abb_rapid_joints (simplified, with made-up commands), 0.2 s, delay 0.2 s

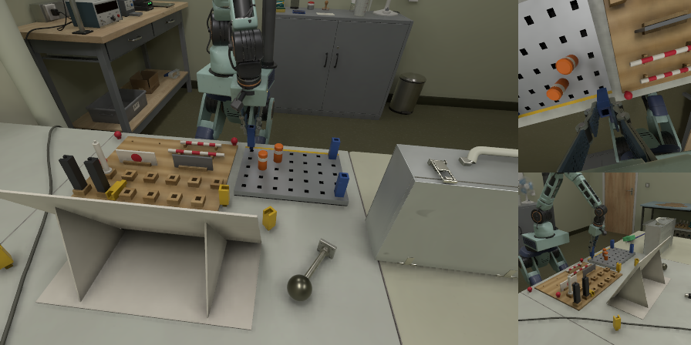R joints -24 27 4 116 5 54 16, 329 188 105, -30 -4 -95, 15 -99 0, 23. Torso joints 279. Base. Camera 1054 395 533, -76 -18 -63, -26 97 3
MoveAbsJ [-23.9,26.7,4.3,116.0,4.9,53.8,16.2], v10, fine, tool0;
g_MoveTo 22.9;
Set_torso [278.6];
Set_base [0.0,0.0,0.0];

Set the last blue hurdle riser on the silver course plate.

MoveAbsJ [-24.1,27.7,4.4,115.4,4.8,53.9,16.0], v20, fine, tool0;
g_MoveTo 12.1;
